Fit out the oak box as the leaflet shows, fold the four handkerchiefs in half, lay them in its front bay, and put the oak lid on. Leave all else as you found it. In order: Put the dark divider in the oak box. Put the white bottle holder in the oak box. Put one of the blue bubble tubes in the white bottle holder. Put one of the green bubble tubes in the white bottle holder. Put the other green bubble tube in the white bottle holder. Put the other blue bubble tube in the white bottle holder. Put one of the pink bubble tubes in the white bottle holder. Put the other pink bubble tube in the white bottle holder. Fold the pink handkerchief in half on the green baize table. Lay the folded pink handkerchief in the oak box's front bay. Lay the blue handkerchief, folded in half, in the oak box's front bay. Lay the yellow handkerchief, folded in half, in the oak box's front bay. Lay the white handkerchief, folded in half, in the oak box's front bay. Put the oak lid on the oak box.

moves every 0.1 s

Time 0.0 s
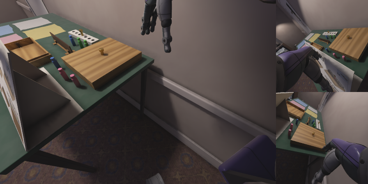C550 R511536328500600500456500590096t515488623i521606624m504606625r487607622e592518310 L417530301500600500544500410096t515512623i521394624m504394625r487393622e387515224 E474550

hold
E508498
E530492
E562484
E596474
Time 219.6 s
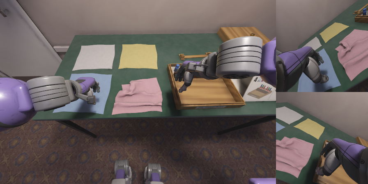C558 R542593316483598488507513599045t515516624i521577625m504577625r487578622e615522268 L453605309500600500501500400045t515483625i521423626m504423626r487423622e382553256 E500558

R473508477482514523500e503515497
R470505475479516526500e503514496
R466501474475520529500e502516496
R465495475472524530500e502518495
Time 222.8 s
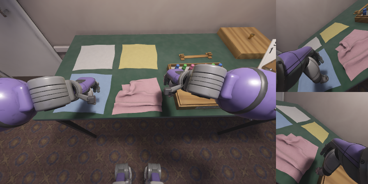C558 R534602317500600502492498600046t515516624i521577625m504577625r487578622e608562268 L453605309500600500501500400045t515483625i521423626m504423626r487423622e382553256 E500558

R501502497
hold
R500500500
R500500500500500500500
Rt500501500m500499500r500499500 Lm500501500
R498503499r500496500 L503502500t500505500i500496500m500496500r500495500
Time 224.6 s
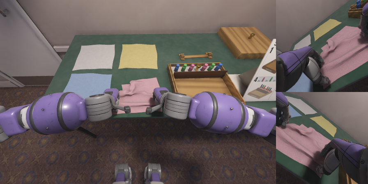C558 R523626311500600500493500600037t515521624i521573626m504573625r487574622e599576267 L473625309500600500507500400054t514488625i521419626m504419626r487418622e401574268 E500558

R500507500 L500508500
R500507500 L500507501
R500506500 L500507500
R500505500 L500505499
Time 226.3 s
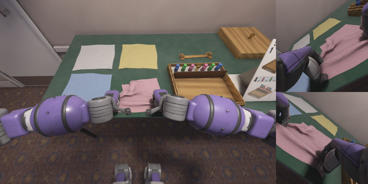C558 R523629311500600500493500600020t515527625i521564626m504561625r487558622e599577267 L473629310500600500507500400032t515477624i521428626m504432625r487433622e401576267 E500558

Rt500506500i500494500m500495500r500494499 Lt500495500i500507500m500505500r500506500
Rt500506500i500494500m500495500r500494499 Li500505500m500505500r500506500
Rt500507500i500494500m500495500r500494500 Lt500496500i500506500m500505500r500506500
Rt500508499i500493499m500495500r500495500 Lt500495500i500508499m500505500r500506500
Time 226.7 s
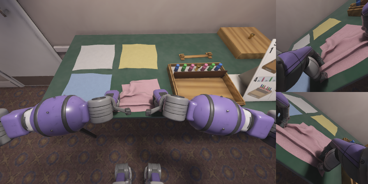C558 R523629311500600500492500600011t515530625i521557626m504555625r487551622e599577267 L473629310500600500507500400023t515473625i521432626m504437625r487441622e401576267 E500558

Rt500504499i500493499m500495500r500496500 Lt500495500m500505500r500506499
Ri500494500m500495500 Lt500495500i500507500m500505500r500506499
Ri500495500m500495500 Lt500494500i500506500m500505500r500506500
Ri500495499m500495500 Lt500494500i500506500m500505500r500505500
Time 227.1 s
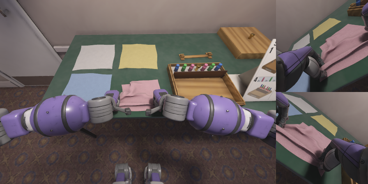C558 R523629311500600500493500600002t515532625i521550625m504549626r487548622e599577267 L473629310500600500507500400011t515467625i521439626m504443626r487448622e401575267 E500558

Rt501510498i499496498m500498499 Lt500494500i500507500m500506500r500505500
Rt502521493i499491496m501496497 Lt500494499i500508499m500506499r500504500
Rt503530488i498486493m501494495 Lt500492499i500508499m500506499
Rt503529488m501493496 Lt500493499i500508499m500501499
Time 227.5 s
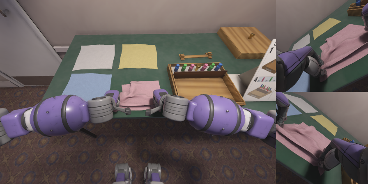C558 R523629311500600500493500600000t515537624i522549625m504548624r487547622e598577266 L473629310500600500507500400003t515464625i521445626m504446626r487453622e401575267 E500558

Lt500498499i500507499
Rt503527488 Lt500496499m500502499
Rt503527488i497484493m501492496 Lt501484495i499509496m500506498
Lt502473490i498514494m501508497
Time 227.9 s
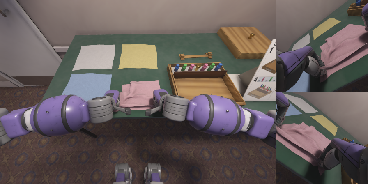C558 R523629311500600500493500600000t515538624i521549625m505548625r487547622e599577266 L473629310500600500507500400001t516464625i521448626m504447625r487453622e401575267 E500558

Lt503466485i498517491m501510495
Ri499483492 Li498518492
hold
hold
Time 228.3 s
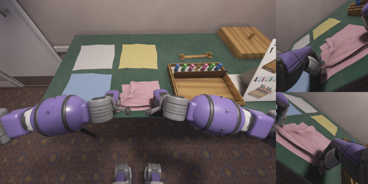C558 R523629311500600500493500600000t515537624i521549625m506548625r487547622e598577266 L473629310500600500507500400000t517461625i525448626m504448625r487453622e401575267 E500558

Li495517492
hold
R500500501 L499501499t502470486
R500495502 L499496501i499519492
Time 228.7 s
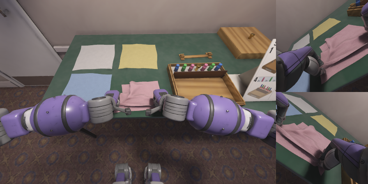C558 R523629311500600500493500600000t515537624i521549625m506548625r487547622e598577266 L473628309500600500507500400000t514461625i519446626m504448625r487453622e401575267 E500558

R500489503 L499490503
R500485504 L499486504
R499484506 L499484506
R499482509 L499482509
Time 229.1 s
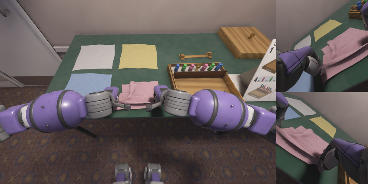C558 R523623313500600500493500600000t515537624i521549625m506548625r487547622e598575268 L473622312500600500507500400000t513461625i518447626m504448625r487453622e401574268 E500558

R499479514e499489512 L499479514e500488511
R499474519e498486516 L499474519e500486514
R499471522 L498470523e501485515
R499469523 L498469523e502486515
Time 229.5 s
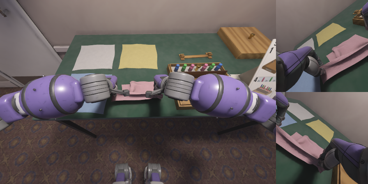C558 R523613320500600500493500600000t515537624i521549625m506548625r487547622e597571274 L473613318500600499507499400000t513461625i518447626m504448625r487453622e401569273 E500558

R499466525 L498466524e502484515
R498466522 L498466522e503484514
R498464520 L498465520e503484514
R499463516 L499464516e504484514
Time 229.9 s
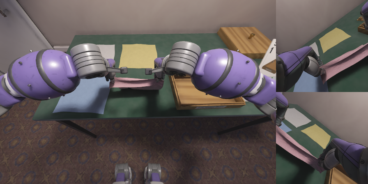C558 R522596330500600500493500600000t515537624i521549625m506548625r487547622e595564282 L472597328500600499507499400000t513461625i518447626m504448625r487453622e402562280 E500558

R500462514 L499462514e504483513
R500461514 L499460514e505481513
R499462514 L499462513e505482513
R499462513 L499462513e506482513
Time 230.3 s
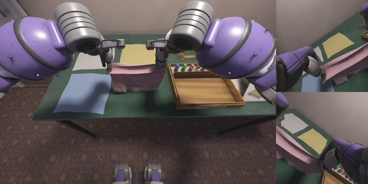C558 R521580336500600500493500600000t515537624i521549625m506548625r487547622e592556288 L471580334500600499507499400000t513461625i518447626m504448625r487453622e404554285 E500558

R499462513 L499462513e506481512
R500461514 L499461514
R500466512 L499465512
R500470510 L499470510
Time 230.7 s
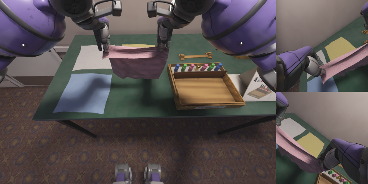C558 R521565341500600500493500600000t515537624i521549625m506548625r487547622e589549293 L471565340500600500507500400000t513461625i518447626m504448625r487453622e407547290 E500558

R499476508 L499476508e502481506
R499483506 L499483506e499481503
R500489504 L499489504e497486501
R500495502 L500495502
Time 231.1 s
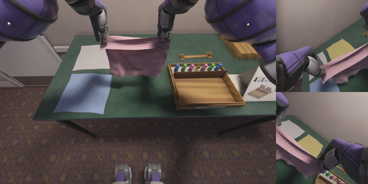C558 R521558343500600500493500600000t515537624i521549625m506548625r487547622e586544296 L471558342500600500507500400000t513461625i518447626m504448625r487453622e407540292 E500558

hold
hold
hold
hold
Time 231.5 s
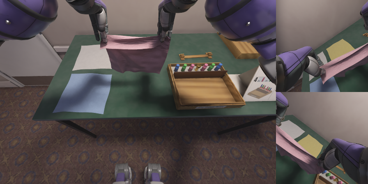C558 R521558344500600500493500600000t515537624i521549625m506548625r487547622e586544296 L471558342500600500507500400000t513461625i518447626m504448625r487453622e407539292 E500558

hold
hold
hold
hold
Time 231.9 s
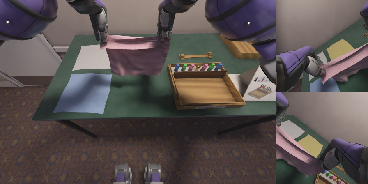C558 R521558344500600500493500600000t515537624i521549625m506548625r487547622e586544296 L471558342500600500507500400000t513461625i518447626m504448625r487453622e407539292 E500558

hold
hold
hold
hold
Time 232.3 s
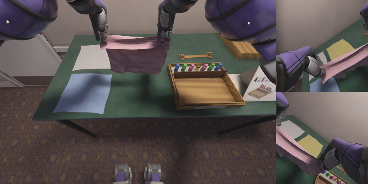C558 R521558344500600500493500600000t515537624i521549625m506548625r487547622e586544296 L471558342500600500507500400000t513461625i518447626m504448625r487453622e407539292 E500558

hold
hold
hold
hold
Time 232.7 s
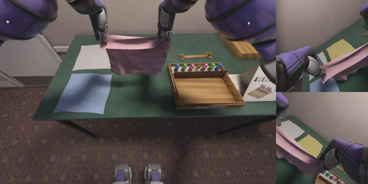C558 R521558344500600500493500600000t515537624i521549625m506548625r487547622e586544296 L471558342500600500507500400000t513461625i518447626m504448625r487453622e407539292 E500558

hold
hold
hold
hold
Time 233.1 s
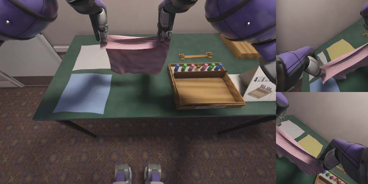C558 R521558344500600500493500600000t515537624i521549625m506548625r487547622e586544296 L471558342500600500507500400000t513461625i518447626m504448625r487453622e407539292 E500558

hold
hold
hold
hold
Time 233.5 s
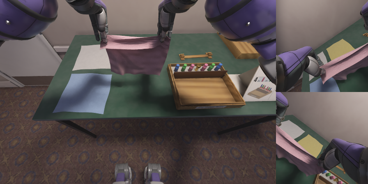C558 R521558344500600500493500600000t515537624i521549625m506548625r487547622e586544296 L471558342500600500507500400000t513461625i518447626m504448625r487453622e407539292 E500558

hold
hold
hold
hold
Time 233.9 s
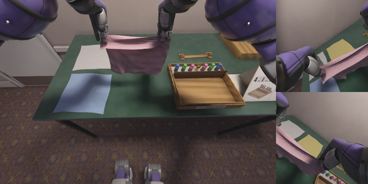C558 R521558344500600500493500600000t515537624i521549625m506548625r487547622e586544296 L471558342500600500507500400000t513461625i518447626m504448625r487453622e407539292 E500558

B500499500
B500496500
B499493500
B499489501
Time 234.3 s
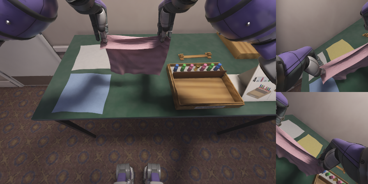C558 R521558344500600500493500600000t515537624i521549625m506548625r487547622e586544296 L471558342500600500507500400000t513461625i518447626m504448625r487453622e407539292 E500558

B498485501
B498482501
B498479500
B498476501
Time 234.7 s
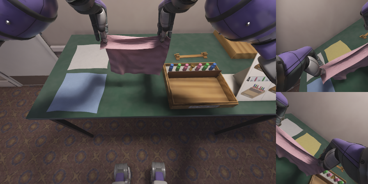C558 R521558344500600500493500600000t515537624i521549625m506548625r487547622e585544296 L471558342500600500507500400000t513461625i518447626m504448625r487453622e406539292 E500558

B497473501
B496471501
B496469501
B496466501
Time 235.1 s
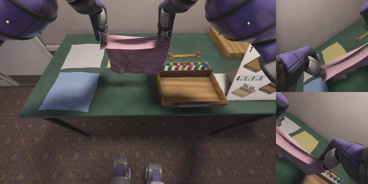C558 R521558344500600500493500600000t515537624i521549625m506548625r487547622e585544296 L471558342500600500507500400000t513461625i518447626m504448625r487453622e406539293 E500558

B497464502
B496462502
B496462502
B496461501
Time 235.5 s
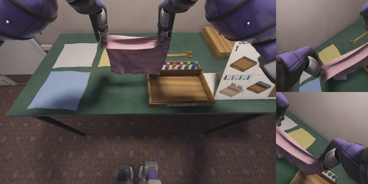C558 R521558344500600500493500600000t515537624i521549625m506548625r487547622e584544296 L471558342500600500507500400000t513461625i518447626m504448625r487453622e405539293 E500558

B496460501
B495460501
B495460502
B496460502
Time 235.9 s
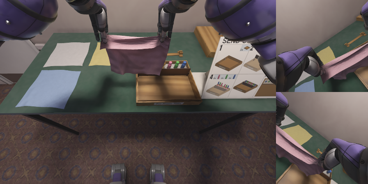C558 R521558344500600500493500600000t515537624i521549625m506548625r487547622e584544296 L471558342500600500507500400000t513461625i518447626m504448625r487453622e405539293 E500558

B496461502
B496462501
B496463501
B496465501
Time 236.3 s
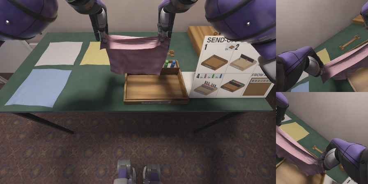C558 R521558344500600500493500600000t515537624i521549625m506548625r487547622e584544296 L471558342500600500507500400000t513461625i518447626m504448625r487453622e405539293 E500558

B496468501
B497470501
B497472501
B497474501
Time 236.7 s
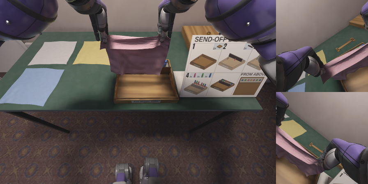C558 R521558344500600500493500600000t515537624i521549625m506548625r487547622e585544296 L471558342500600500507500400000t513461625i518447626m504448625r487453622e406539292 E500558

B497477501
B498481501
B499484501
B499487501
